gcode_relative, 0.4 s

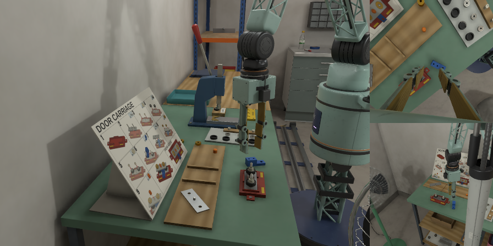R 462 505 896, -4 1 -100, -76 -65 2, 54. Base. Camera 505 1465 1338, 19 -91 -36, -98 -20 -1

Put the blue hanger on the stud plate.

G91 G1 X-2.7 Y-20.2 Z-25.3 A0.1 B-1.8 C-18.2 S54.1
